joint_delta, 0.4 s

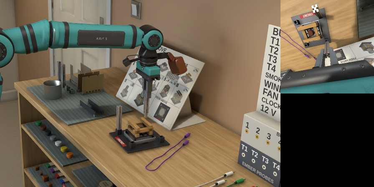R joints 30 7 88 0 85 -5, 647 -332 156, 1 0 -100, 42 91 0, 16. Base. Camera -669 -1295 795, 74 56 -36, 62 -79 4

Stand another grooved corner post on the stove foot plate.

R506503513500485494491 B500500500
